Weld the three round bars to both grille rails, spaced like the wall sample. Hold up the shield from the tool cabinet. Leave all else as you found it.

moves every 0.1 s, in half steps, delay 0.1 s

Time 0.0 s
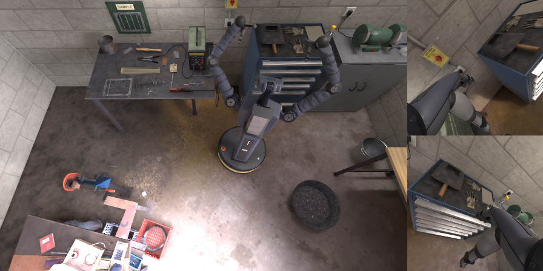C565 R686766540500600500529500596096t515488623i521606624m504606625r487607622l472604602e715767463 L568769588500600500471500404096t515512623i521394624m504394625r487393622l472396602e513772527

hold
R500496500 L500496500
R500490500e500490500 L500490500e500490500
R500480500e502478500 L500478498e498478500
R500468498e502468500 L500468498e498468500
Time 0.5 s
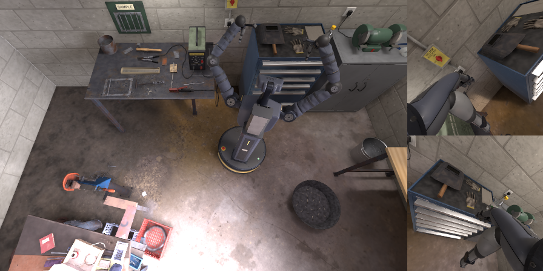C565 R686764540500600500529500596096t515488623i521606624m504606625r487607622l472604602e715764463 L568766588500600500471500404096t515512623i521394624m504394625r487393622l472396602e513769527

R500460498e500460500 L500460500e500460500
R500452500e496454501 L500452500e504454499
R500446500e494452503 L500446500e508452499
R500452500e496456503 L500452500e504456499
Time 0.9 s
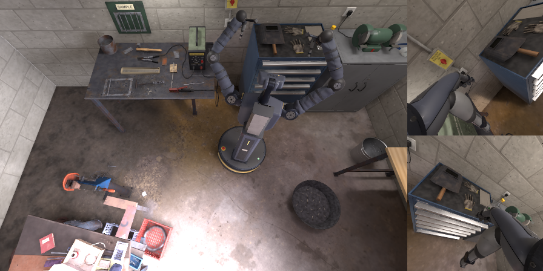C565 R686755540500600500529500596096t515488623i521606624m504606625r487607622l472604602e714757463 L568758588500600500471500404096t515512623i521394624m504394625r487393622l472396602e513762527

R500458500e500458500 L500458500e500458500
R500460500e502458500 L500460500e498460500
R500458500e500458500 L500458500e500458500
R500458500e500458500 L500458500e500458500
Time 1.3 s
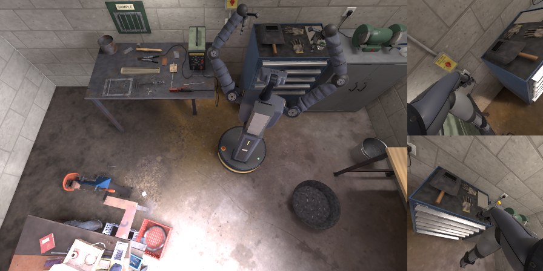C565 R686745540500600500529500596096t515488623i521606624m504606625r487607622l472604602e714748463 L568748588500600500471500404096t515512623i521394624m504394625r487393622l472396602e514753527

R500460498e502458500 L500460498e498460500
R500458498e502458500 L500458500e498458500
R500458500e500458500 L500458500e500458500
R500456500e498458500 L500456500e502458500
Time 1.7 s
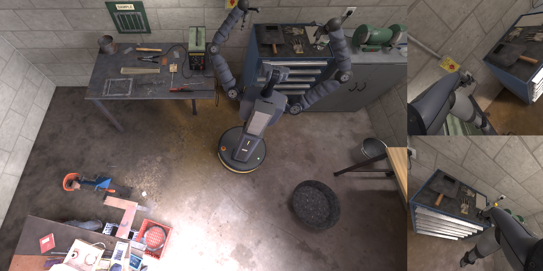C565 R686735540500600500529500596096t515488623i521606624m504606625r487607622l472604602e714736463 L568738588500600500471500404096t515512623i521394624m504394625r487393622l472396602e514741527

R500458500e498458500 L500458500e502458500
R500458500e500458500 L500458500e500458500
R500460500e502460500 L500460498e498460500
R500460500e502460500 L500460498e498460500
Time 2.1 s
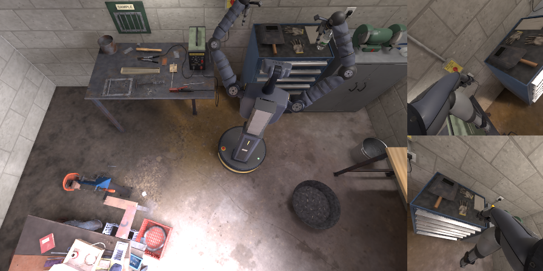C565 R686727540500600500529500596096t515488623i521606624m504606625r487607622l472604602e714729463 L568730588500600500471500404096t515512623i521394624m504394625r487393622l472396602e514735527

R500458500e500458500 L500458500e500458500
R500458500e500458500 L500458500e500458500
R500460500e500460500 L500460500e500460500
R500464498e502462498 L500464500e498462500
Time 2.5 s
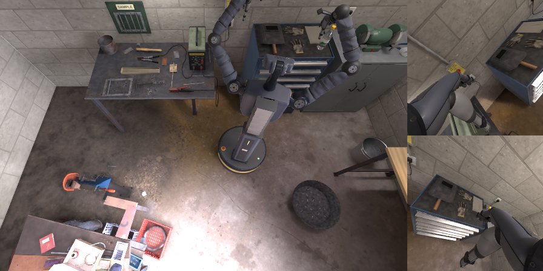C565 R686718540500600500529500596096t515488623i521606624m504606625r487607622l472604602e714720463 L568721588500600500471500404096t515512623i521394624m504394625r487393622l472396602e514726527

R500472500e508466497 L500472500e492466501
R500484500e508476497 L500482500e492476501
R500494500
hold
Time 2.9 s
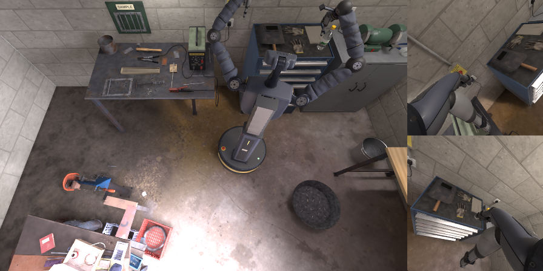C565 R686713540500600500529500596096t515488623i521606624m504606625r487607622l472604602e715713463 L568716588500600500471500404096t515512623i521394624m504394625r487393622l472396602e512718527

hold
hold
hold
R502516502500496500500 L511516492500508500500m500501500r500501500
R505536505500490500500 L524536488500516500500m500501500r500502500l500501501
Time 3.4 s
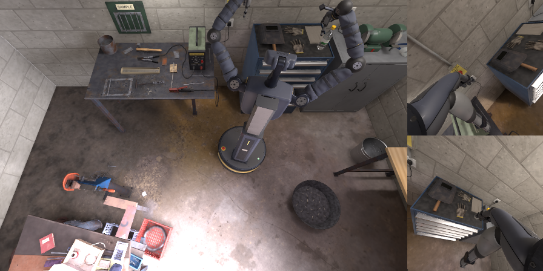C565 R686713540500600500529500596096t515488623i521606624m504606625r487607622l472604602e715713463 L568716588500600500471500404096t515512623i521394624m504394625r487393622l472396602e512719527

R510558513500484500500 L538558486500522500500t500494502i500503501m500502500
R513572516500480500500 L550572482500528500500t500497501m500503500r500502500l500502501
R513582516500476500500 L553580478500532500500t500493502i500504501e478534512
R512586514500476500500 L555582475500534500500t500499500m500503500r500503500e481532511
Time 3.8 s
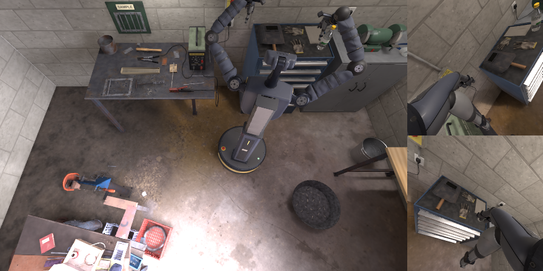C565 R688725542500600500518500598096t515488623i521606624m504606625r487607622l472604602e722720462 L576727585500600500456500410096t515509624i521397625m504396625r488395622l472397603e508724530

R510584513500476500500 L555582475500534498500t500496501i500502501m500501500r500502500l500501501e486534516
R510576513500478502500 L555580475500534498500t500500499i500501500m500502500r500503500l500499500e491534520
R508562513500482502500 L553582478500534500500t500495501i500504501m500502500l500502501e495532521
R505546509500488500500 L553584478498534500500t500500499i500502499m500503500r500503500l500501501e501530522
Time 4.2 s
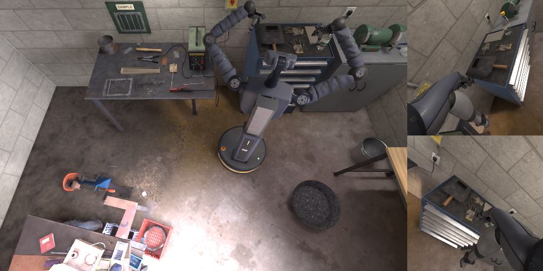C565 R690743545500600500500500600096t515488623i521606624m504606625r487607622l472604602e730731461 L588745580500600501435500424091t515505625i521400626m504398625r488398622l472398604e505731533

R503524504500494500500 L555582475498534498500t500493501i500503500m500503500l500502501e506530523
L553582476500534498500t500500499i500500499m500503500r500502500l500502501e510530525
L553582476500534500500t500496500i500502500l500502501e514528526
L555582475500534500500t500489501i500506501m500504500r500503500l500502501e516528528
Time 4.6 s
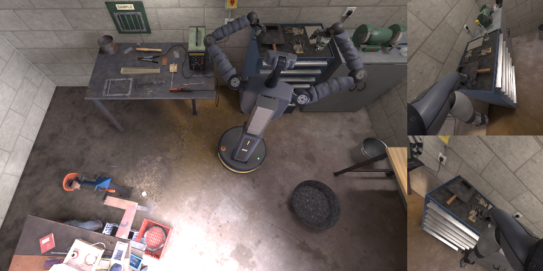C565 R691749546500600500494500600096t515488623i521606624m504606625r487607622l472604602e732735461 L601766574500600500416500446083t515501625i521403625m504403625r488402622l472402605e507739540

R500500500 L555582475500534498500t500498500i500502500m500502500e525528531
L553582478500534498500t500504499i500498499m500501500r500503500l500502501e527528530
L553582478500534500500t500501499i500500499m500501500
L549576478500532500500t500503499i500499500r500502500l500502501
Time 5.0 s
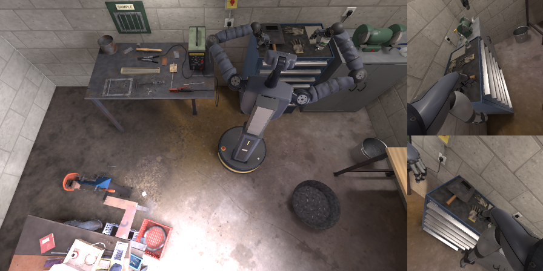C565 R691749546500600500495500600096t515488623i521606624m504606625r487607622l472604602e732735461 L613784569500600500405500469079t515499625i521405625m504405625r488405621l472404607e513745547

L540562482500526500500t500501500i500501500m500502500
L528544487500518498500i500501500m500501500
L515522494
L503506495500502500500
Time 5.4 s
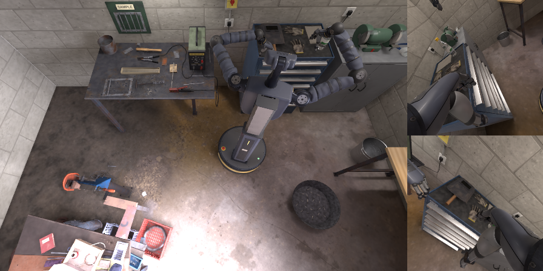C565 R691749546500600500495500600096t515488623i521606624m504606625r487607622l472604602e732735461 L621796565500600500401500486078t515499625i521407625m504406625r488406621l472405607e518750551

L500500498
hold
B501500500
B508500497
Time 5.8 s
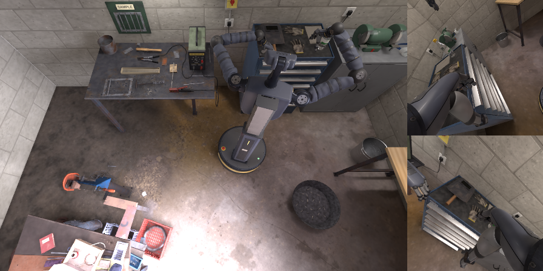C565 R691749546500600500495500600096t515488623i521606624m504606625r487607622l472604602e732735461 L621796565500600500401500487078t515499625i521407625m504406625r488406621l472405607e519750551

B520500492
B534500485
B546499480
B555499477
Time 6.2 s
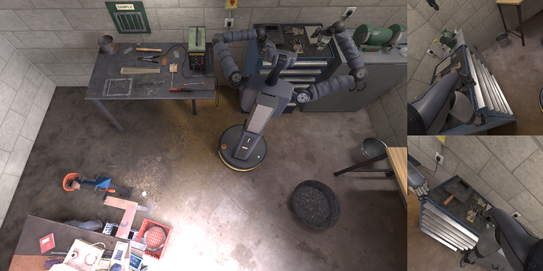C565 R696748553500600501497500600096t515488623i521606624m504606625r487607622l472604602e736735468 L627795573500600500401500489078t515499625i521407625m504406625r488406621l472405607e527750567

B559499476
R502500500 L502500500 B560499476
B557499476
B550499479
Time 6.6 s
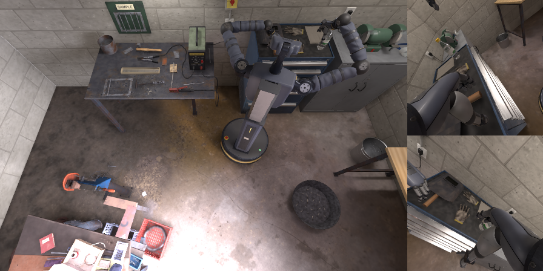C565 R711749569500600500504500600096t515488623i521606624m504606625r487607622l472604602e743735479 L643796594500600500400500496078t515499625i521407625m504406625r488406621l472405607e540750589

B539499483
R497498496 B527499489
L495496493 B513500496
R493494491
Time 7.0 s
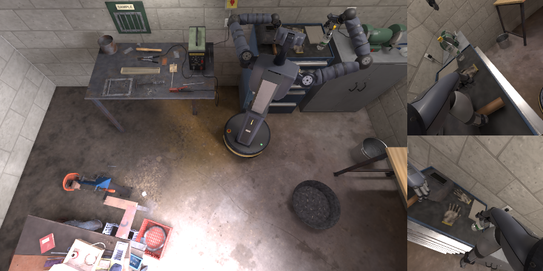C565 R723750580499600500509501600096t515488623i521606624m504606625r487607622l472604602e750735489 L657797609499600499400499501078t515499625i521407625m504406625r488406621l472405607e553750609

hold
hold
hold
hold
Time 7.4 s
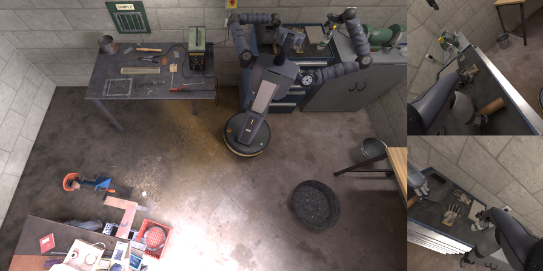C565 R722749579500600500509500600096t515488623i521606624m504606625r487607622l472604602e751735489 L656796608500600500400500501078t515499625i521407625m504406625r488406621l472405607e553750610

hold
hold
hold
hold
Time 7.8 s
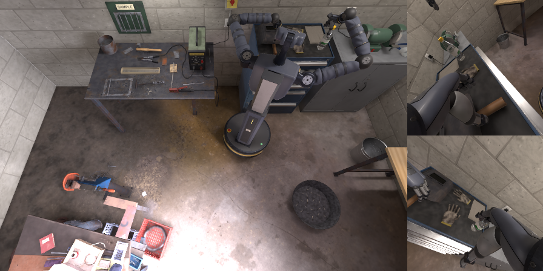C565 R723749580500600500509500600096t515488623i521606624m504606625r487607622l472604602e751735489 L657796609500600500400500501078t515499625i521407625m504406625r488406621l472405607e553750610

L496524501t500498500i500503500m500503500r500503500l500502501
L492548499t500492500i500510500m500509500r500509500l500508502
L488564498500498500500t500489500i500513500m500512500r500512500l500511502
L488568500t500489500i500512500m500512500r500512500l500512501
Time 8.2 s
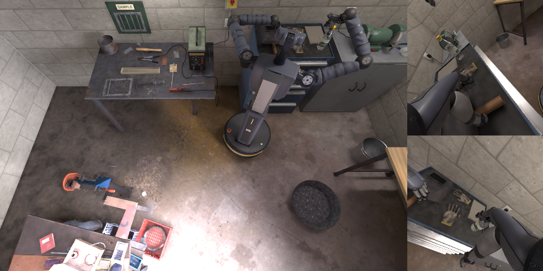C565 R723749580500600500509500600096t515488623i521606624m504606625r487607622l472604602e751735489 L656803608500600500400500501066t515494625i521414625m504413625r488413621l472412609e551754610

L490564500t500490500i500505500m500510500r500506500l500504500e494524503
L494552499t500492500i500505500m500505500r500505500l500504500e498518502
L498540498t500497500i500504500m500504500r500505500l500504500e498512502
L500532500t500497500r500504500
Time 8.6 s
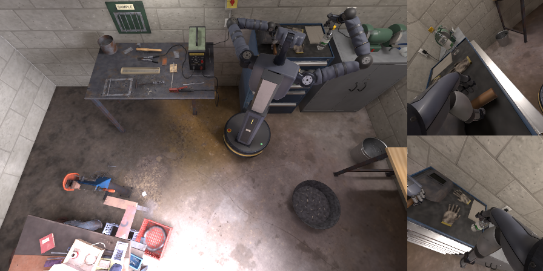C565 R723749580500600500509500600096t515488623i521606624m504606625r487607622l472604602e751735489 L654815608500600500400500500044t515483625i521423625m504424625r488423622l472420610e550759611

L500516500t500492499i500504500m500503500
Lt500498500i500501500m500501500
L500500500
Lt500498500i500504500m500504500r500504500l500503500
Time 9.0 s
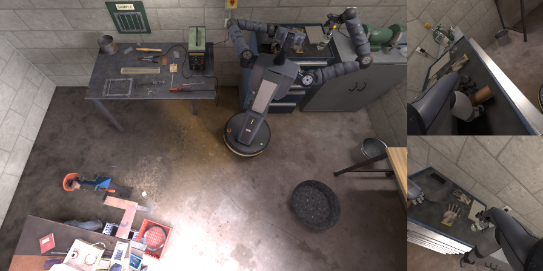C565 R723749580500600500509500600096t515488623i521606624m504606625r487607622l472604602e751735489 L654819608500600500400500500037t515478624i521427625m504427625r488425622l472423610e551760611

Lt500495500m500505500r500505500l500504500
Li500505500m500505500r500505500l500504500
Lt500496500i500505500m500505500r500505500l501505500
Lt500501500i500505500m500505500r500505500l501505500
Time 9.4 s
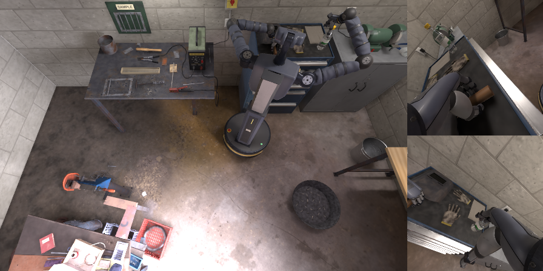C565 R723749580500600500509500600096t515488623i521606624m504606625r487607622l472604602e751735489 L654819608500600500400500500027t515475625i521433625m504433625r488432622l472428610e551760611

Li500505500m500505500r500505500l500505500
Lt500492498i500503499m500501499r500505500l500507500
Lt502475493i500508497m500503498
Lt504462485i500515494m500506497r500504499
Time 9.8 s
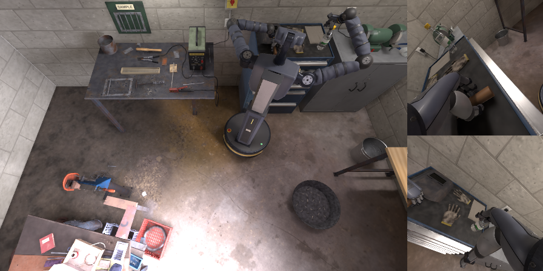C565 R723749580500600500509500600096t515488623i521606624m504606625r487607622l472604602e751735489 L654819608500600500400500500025t515475624i521436625m504435625r488436622l472435610e551760611

Lt504462483i499518493m500509496r500507498
Li499520493m500511496r500508497l500501500
hold
Lt504464484r501508497
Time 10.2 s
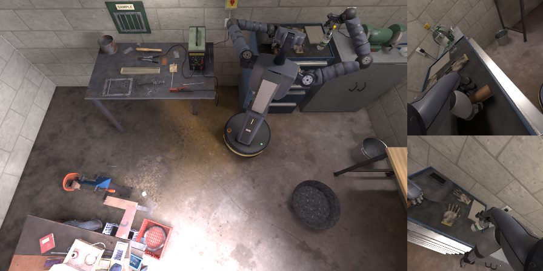C565 R723749580500600500509500600096t515488623i521606624m504606625r487607622l472604602e751735489 L654819608500600500400500501022t516471624i521435625m504435625r487435622l473438610e551760611

hold
hold
Lt501481494i499511497m500505498r500504499
Lt499500500i499500500m500500501r499500500
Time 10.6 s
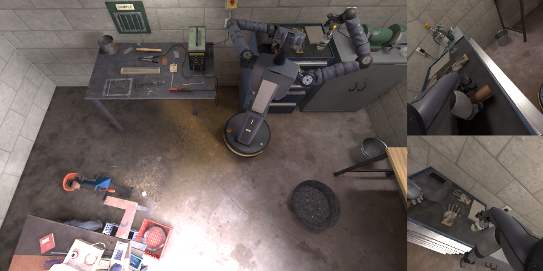C565 R723749580500600500509500600096t515488623i521606624m504606625r487607622l472604602e751735489 L654819608500600500400500501022t516472624i521435625m504435625r487435622l473438610e551760611

Lt500501500i500499500m500498500r500498500l500498500
Lt500502500i501497500m500497500r500497500l500497500
Lt500502500i501496500m500496500r500496500l500495500
Lt500503500m500497500
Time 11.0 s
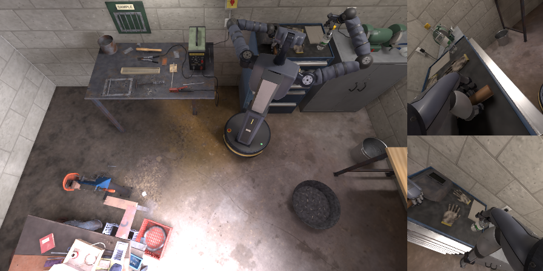C565 R723749580500600500509500600096t515488623i521606624m504606625r487607622l472604602e751735489 L654819608500600500400500500028t516474624i521432625m504432625r487433622l472436610e551760611

Lt500503500i500499500m500499500r500497500l500495500
Ll500494500
L500498500t499500500
L500492500t500499500
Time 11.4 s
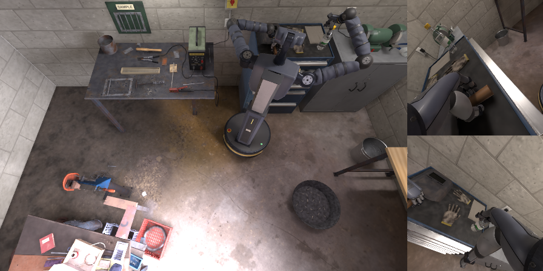C565 R723749580500600500509500600096t515488623i521606624m504606625r487607622l472604602e751735489 L654819608500600500400500500032t515477624i521430625m504430625r487429622l472429610e551760611

L500490500t500494500i500505500m500505500r501506500l500505500
Ll500504500
Lt500495500i500505500m500505500r500506500l500505500
Lt500494499i499504499m501502499r500506500l500506500
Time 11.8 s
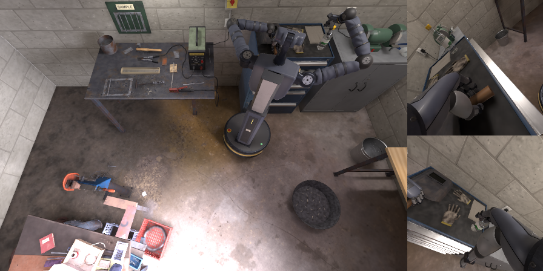C565 R723749580500600500509500600096t515488623i521606624m504606625r487607622l472604602e751735489 L654817608500600500400500500025t515474625i521434626m504434626r488435622l472432610e551759611

Lt502479494i499511497m501505498
Lt504466486i499517494m501509496r500506498
Lt504462483i499519493m500510496r501508497
Lt504462482i499521492m500512495l500502500
Lt504463483m500512496
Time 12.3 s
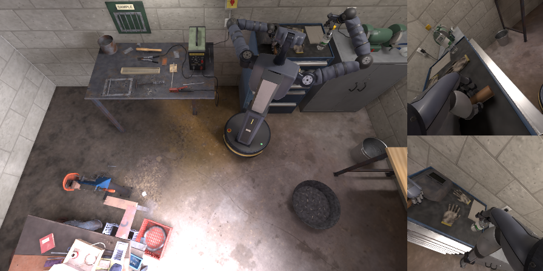C565 R723749580500600500509500600096t515488623i521606624m504606625r487607622l472604602e751735489 L654817608500600500400500500021t516471624i521435625m504435625r487436622l472437610e551759611

hold
hold
L498480500494498499500
L498458502488498500500
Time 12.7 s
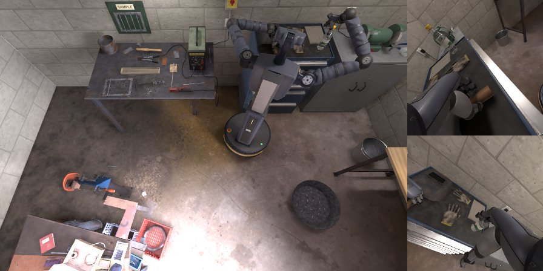C565 R723749580500600500509500600096t515488623i521606624m504606625r487607622l472604602e751735489 L654817608500600500400500501021t515471624i520435625m504435625r488436622l472439610e551759611

L501440504486500500500
L501432504484500500500
L501430504482498501500
L499432504482498499500e504484497
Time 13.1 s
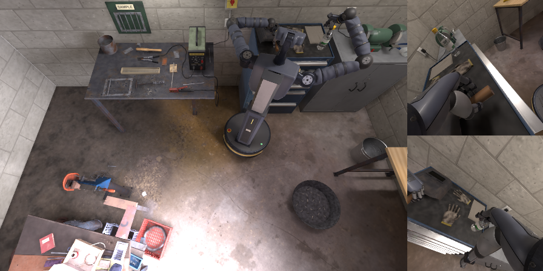C565 R723749580500600500509500600096t515488623i521606624m504606625r487607622l472604602e751735489 L654804609500599488400500500021t516471624i520435625m504435626r488437622l472439610e550757611

L499432504482500499500e506480497
L499430506482500501500
L501428506480500501500
L501428506478500499500
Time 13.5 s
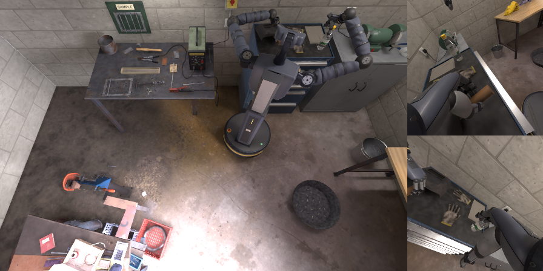C565 R723749580500600500509500600096t515488623i521606624m504606625r487607622l472604602e751735489 L653789610500597474400500500021t516471624i520435625m504436626r488438622l472439610e552754610

L501426504478500499500
L501424504478500501500e522480501
L499420504476500502500e524478500
L501420504474500500500t502463482r500505498e526480500
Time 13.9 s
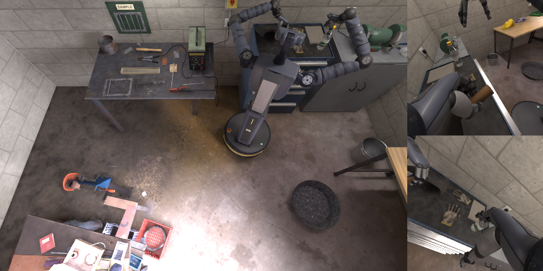C565 R723749580500600500509500600096t515488623i521606624m504606625r487607622l472604602e751735489 L654773610500591458400500500021t516471624i520435625m504436625r488439622l472439610e557750611

L501420506470500501500e531482501
L501418506468500501500e537492504
L499420506468500501500e542508510
L499426504466500501500e544518511
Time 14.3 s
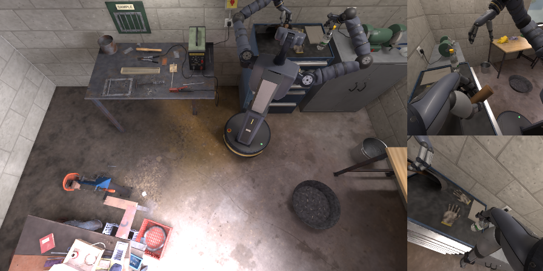C565 R723749580500600500509500600096t515488623i521606624m504606625r487607622l472604602e751735489 L654757611501580440400501500021t516471624i520435625m504436626r487439622l472439610e562748611

L500434502466500501500e542520510
L500442502464500502500e544522509
L500450502464500502500e540524508
L500458500465500499500e527524506
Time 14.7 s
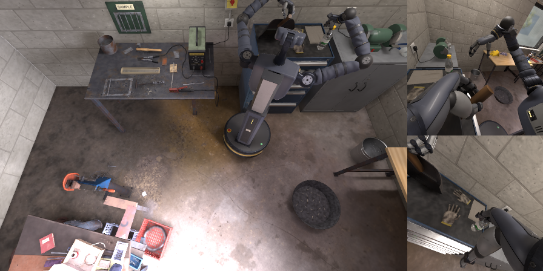C565 R723749580500600500509500600096t515488623i521606624m504606625r487607622l472604602e751735489 L654742611500562421400500500021t515471624i520435625m504436626r487439621l472439610e571753613

L500470498465500499500e524528508
L499478496468500501500e515534506
L500486498474500500500e513530506
L500490498480502501500e506522501
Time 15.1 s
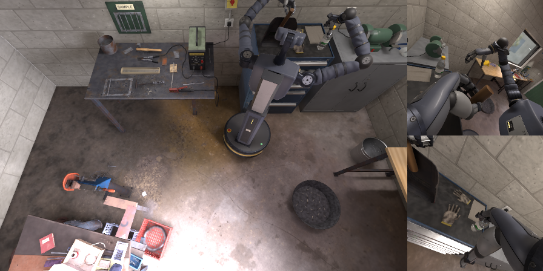C565 R723749580500600500509500600096t515488623i521606624m504606625r487607622l472604602e751735489 L654734610501537407400500499021t515471624i520435625m504435626r487439621l472439610e576761615

Le504510499
L500496498496500501500t503464483m501512494r500503499
hold
hold
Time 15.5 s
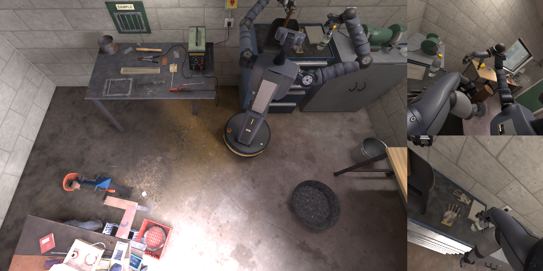C565 R723749580500600500509500600096t515488623i521606624m504606625r487607622l472604602e751735489 L654733610500530405400500500020t513470624i520435625m504435626r487440621l472439610e577763615

L496476499e510492498
L490452498500496500500t507464484e512488498
L462444492498488498500e478506499
L429450489493478495500e429524501
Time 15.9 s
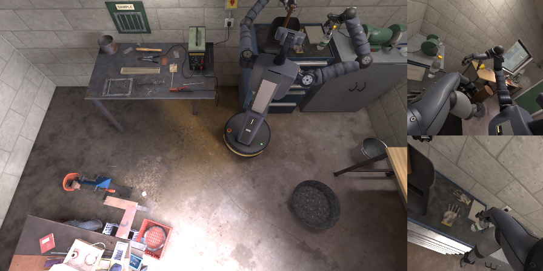C565 R723749580500600500509500600096t515488623i521606624m504606625r487607622l472604602e751735489 L653728610501530405400500499020t512470624i520435625m504435626r487439621l472439610e578761615

L401464491489470494500e396546496
L387476491487466494500e380550486
L387484489487464496500
L392484484487466496500
